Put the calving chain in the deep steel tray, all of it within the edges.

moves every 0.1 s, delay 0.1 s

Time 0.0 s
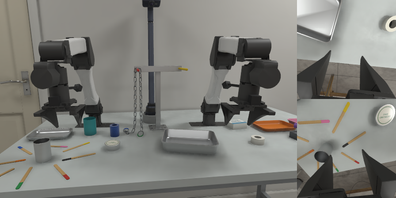C511 R428554408502600499600498499075 L574554407498600499600502500075

hold
L497499501499502499500
L493498502497506498500
L485496503494511498500
L477493505490517498500
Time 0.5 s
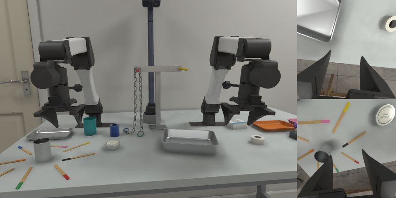C511 R428554408502600499600498499075 L573555408498600500600502499075

L470485503484522499500
L467478501480525501500
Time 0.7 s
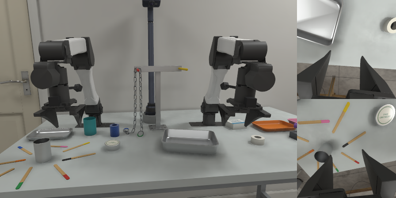C511 R428554408502600499600498499075 L568555410498600499599502489075

L466475499478526502500
L466476499479527504500
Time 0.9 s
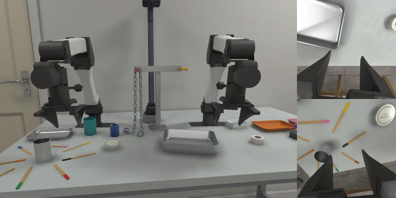C511 R428554408502600499600498499075 L564553411497600493598502481075

L464478499481527505500
L462479500482528506500
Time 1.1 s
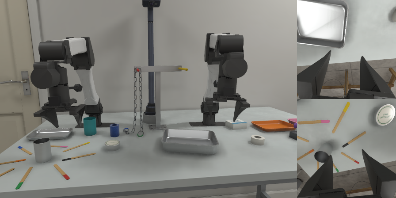C511 R428554408502600499600498499075 L559549412494599485595501469075

L460478501483528508500
L458477503483528509500
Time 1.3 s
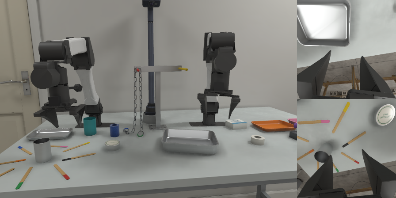C511 R428554408502600499600498499075 L553547413489597479590500456075

L457475505484529511500
L456474505485529512500
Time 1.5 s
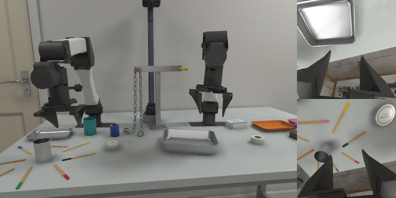C511 R428554408502600499600498499075 L549545414485596475585500448075

L455474506485529513500
L455475508486529513496
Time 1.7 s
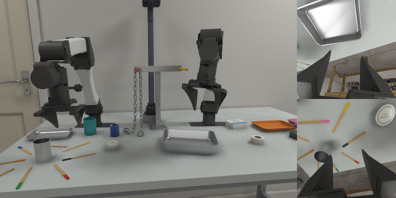C511 R428554408502600499600498499075 L543541415478593472578500438075

L455476510487529514500
L455476512488529514494
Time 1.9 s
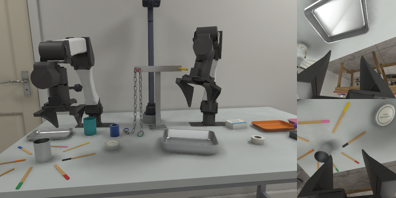C511 R428554408502600499600498499075 L536538417468590471568501427071

L455476513488529515500
L455477514489529516495
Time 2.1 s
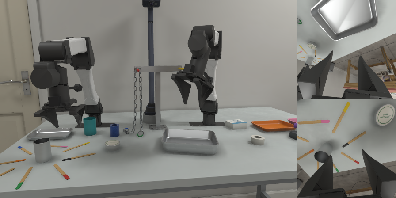C511 R428554408502600499600498499075 L532536418461588472561501421065

L455477516490529517500
L456477518490530518495
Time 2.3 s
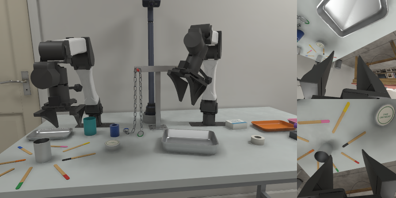C511 R428554408502600499600498499075 L527534420453584474551501414060

L457476519491530518500
L458476521492530519495
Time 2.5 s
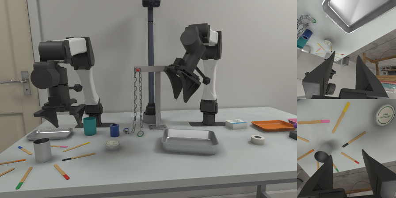C511 R428554408502600499600498499075 L520531423443579479537502407055

L459476523492529520500
L460476525493529520495
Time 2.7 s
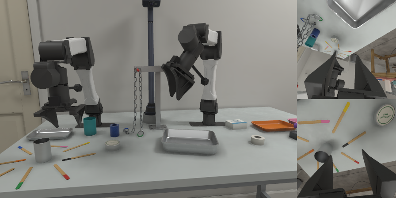C511 R428554408502600499600498499075 L515529426436575485526503404050

L461476528493529521500
L464476532494529521495
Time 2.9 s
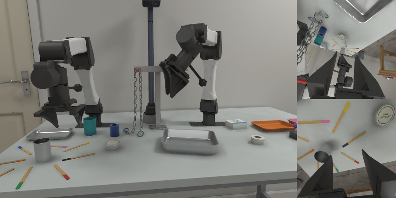C511 R428554408502600499600498499075 L512528428430571490518503402045

L467477535496529522500
L470478537497529522500
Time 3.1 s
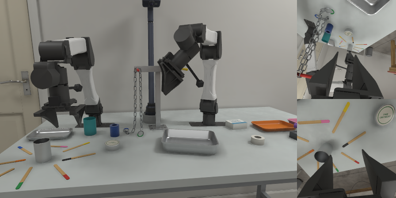C511 R428554408502600499600498499075 L506525433423564500503504400040

L473478539498529523500
L477478542499529523500
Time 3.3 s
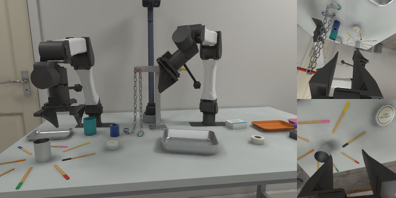C511 R428554408502600499600498499075 L503524437419557510491504400040

L481478542499527522500
L486478541500525521497
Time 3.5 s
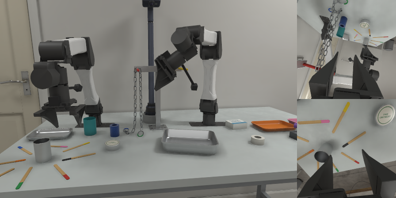C511 R428554408502600499600498499075 L500522442416550520480504402040

L491480538500522518500
L496484534501518515500
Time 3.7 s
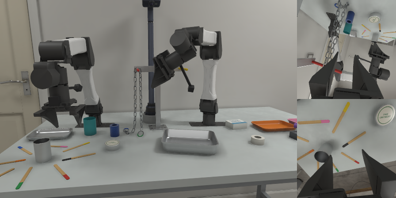C511 R428554408502600499600498499075 L498520445414545526472503404037

L499488529501514511500
L502492524
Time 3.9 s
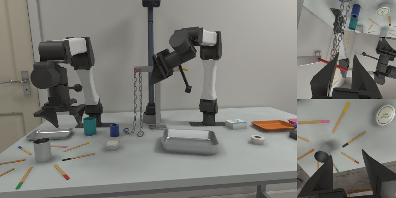C511 R428554408502600499600498499075 L497518447414539532465501406037

hold
hold
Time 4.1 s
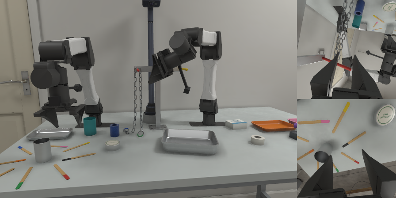C511 R428554408502600499600498499075 L497518449414537535462500407037

L503496514
L500497516
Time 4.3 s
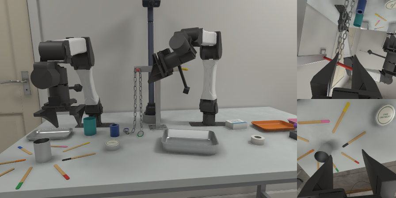C511 R428554408502600499600498499075 L497518450414536536461500408037

L497498518
L491497522
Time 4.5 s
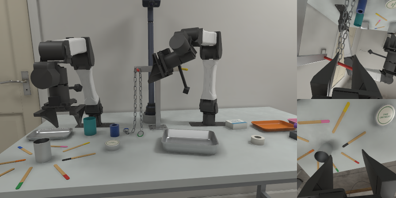C511 R428554408502600499600498499075 L497518451414536537460501408037

L486495523
L480494521
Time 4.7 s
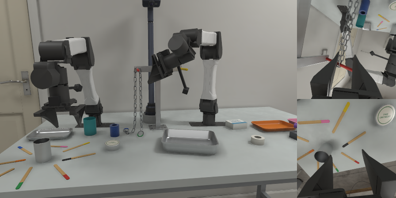C511 R428554408502600499600498499075 L496519455415536540458502409037

L478495518
L477496513
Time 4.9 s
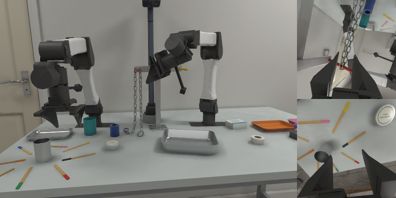C511 R428554408502600499600498499075 L493519459416535542456502410037

L478497509
L480497505
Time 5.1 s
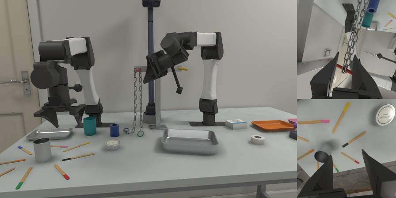C511 R428554408502600499600498499075 L491519461416535542456503410037

L482496503
L485496501
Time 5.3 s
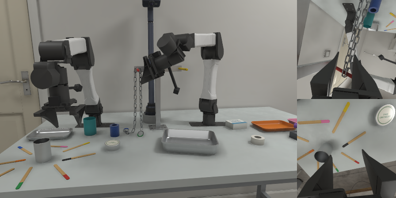C511 R428554408502600499600498499075 L488519462416535542456503410037

L488496500
hold
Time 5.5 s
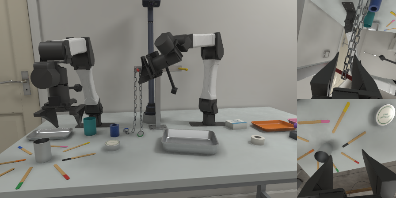C511 R428554408502600499600498499075 L486519463416535541457502410037

hold
hold
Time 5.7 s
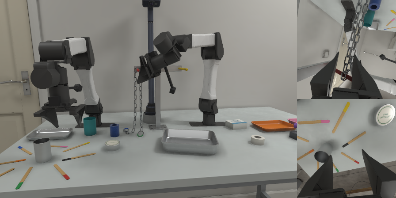C511 R428554408502600499600498499075 L485518463415534541457501410037

L498500499499498501463
hold
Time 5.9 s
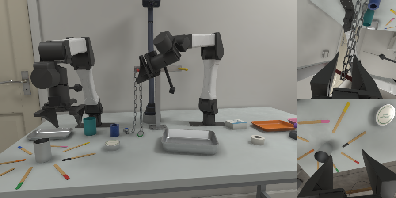C511 R428554408502600499600498499075 L485518462415534540458501409037

hold
hold
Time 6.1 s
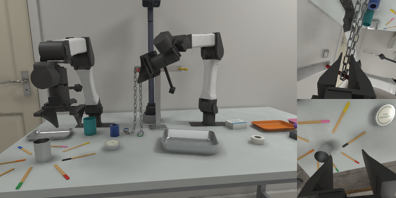C511 R428554408502600499600498499075 L485518462415534540458501409009

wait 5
L505498496499497501500
L510495490499496501500
L517490480499493502500
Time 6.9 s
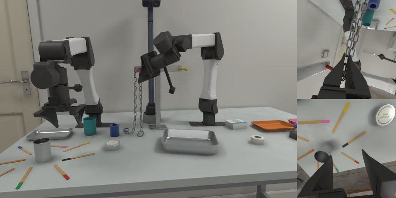C511 R428554408502600499600498499075 L485518462415534540458501409009

L522482471499491503500
L523469461500489504500
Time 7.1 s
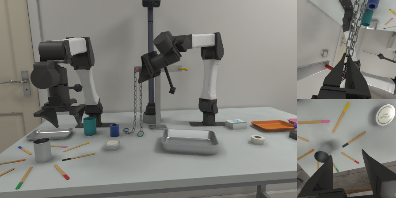C511 R428554408502600499600498499075 L486518459413534537461501408009

L518455457500488505500
L508439458499489507500
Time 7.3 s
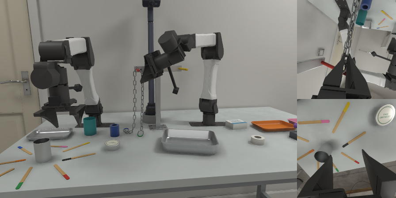C511 R428554408502600499600498499075 L490516452411533530468501405009

L498435462501490508500
L493442471505492506500
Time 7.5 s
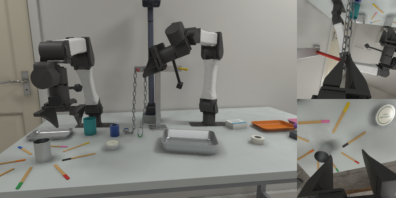C511 R428554408502600499600498499075 L491505445407530523475495403009

L493449478507493505500
L494451483508494504500
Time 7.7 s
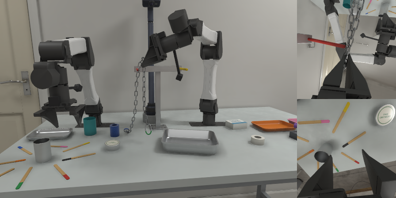C511 R428554408502600499600498499075 L489497440405526519479493402009

L496450486507494504500
L497449488506494505500
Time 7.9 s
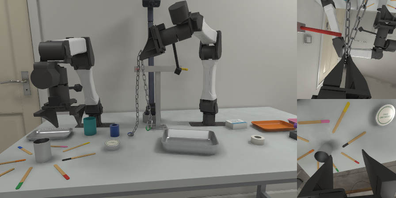C511 R428554408502600499600498499075 L488488437404523516482495402009

L500448489506493506500
L506447491506491506500
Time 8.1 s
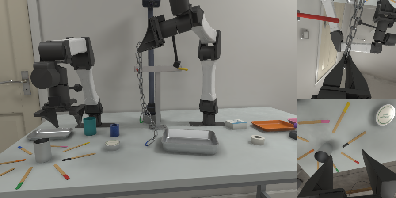C511 R428554408502600499600498499075 L487480435403520514485494401009

L512445490507489506500
L520445489506487506500
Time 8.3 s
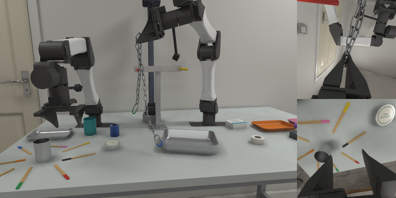C511 R428554408502600499600498499075 L488474435402517512487494401009

L527448489506486506500
L535456491506485505500
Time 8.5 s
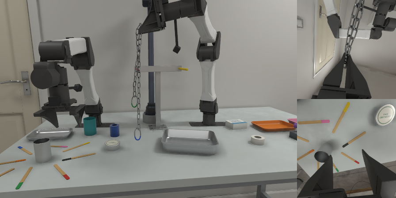C511 R428554408502600499600498499075 L490465433401513506493494400009

L540468492506484504500
L546482492507484501500
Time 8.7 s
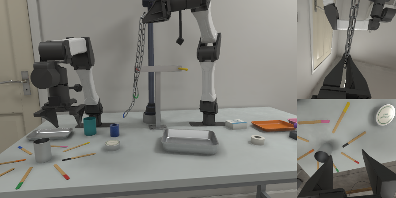C511 R428554408502600499600498499075 L495457432400509500500493400009

L552493493506483499500
L558493500504483499500
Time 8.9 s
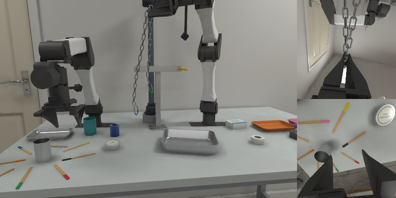C511 R428554408502600499600498499075 L501456428401509493507497400009

L561490508501484499500
L558489514499486499500
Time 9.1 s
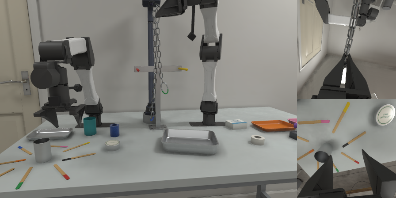C511 R428554408502600499600498499075 L511456425402511481519500402009

L552490515498489499500
L543495515498492499500
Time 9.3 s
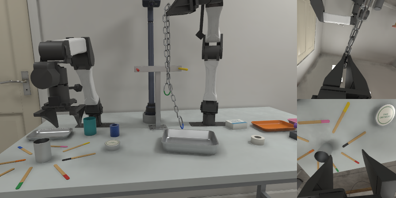C511 R428554408502600499600498499075 L518455425404511474526500403009

L535498515498495499500
L526499515498497499500
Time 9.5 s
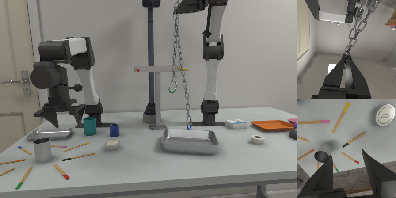C511 R428554408502600499600498499075 L525455425406512468532499405009

L519498515498499500500
L511497515497501500500
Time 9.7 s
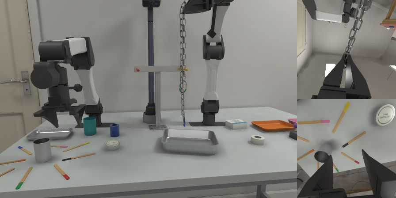C511 R428554408502600499600498499075 L529455425407513465536500407009

hold
hold
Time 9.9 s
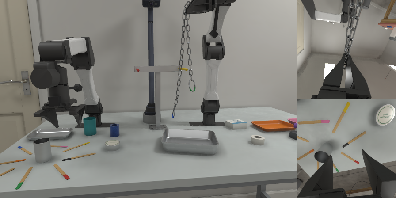C511 R428554408502600499600498499075 L531455425408513464537500407009

hold
hold
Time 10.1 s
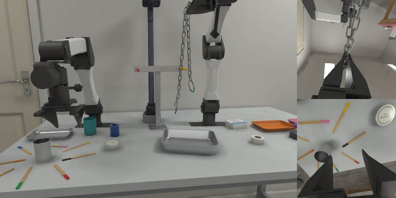C511 R428554408502600499600498499075 L531455425408513464536499407009

hold
hold
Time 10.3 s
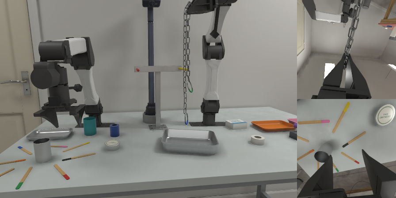C511 R428554408502600499600498499075 L531456425408513464536499407009

hold
hold
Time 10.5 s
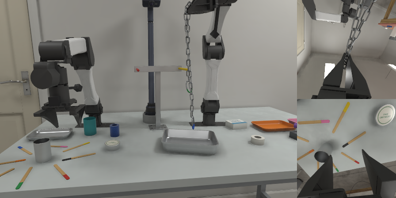C511 R428554408502600499600498499075 L531456425408513464536499407009

hold
hold
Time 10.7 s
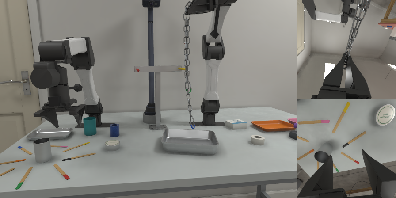C511 R428554408502600499600498499075 L531456425408513464536499407009

hold
L501505512499502498500
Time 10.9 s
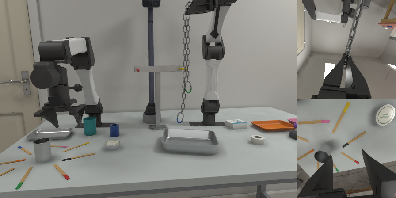C511 R428554408502600499600498499075 L531456425408513464536499407009

L501517513500502496500
L501535512502502493500
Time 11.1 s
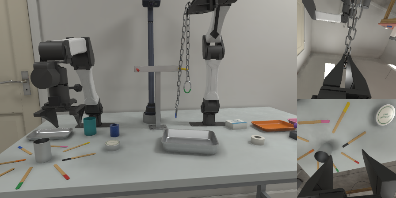C511 R428554408502600499600498499075 L531457426408514464536499407009

L502550511503502490500
L504560508503501487500
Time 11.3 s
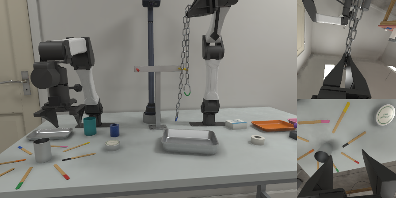C511 R428554408502600499600498499075 L531464427408518466535502406009

L505564504503501485500
L507566503502501484500
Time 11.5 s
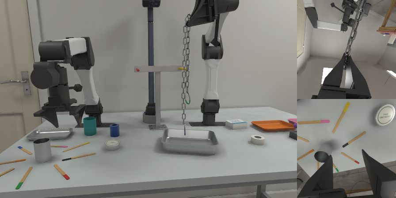C511 R428554408502600499600498499075 L531473427409525468534504406009

L508566503502501484500
L510566503501501484500
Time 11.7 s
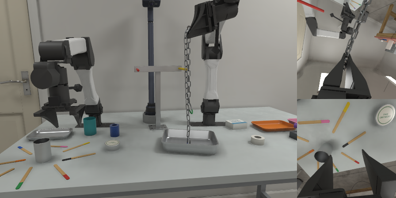C511 R428554408502600499600498499075 L532481426410530469534505406009

L511565503501501484500
L512565502500502484500
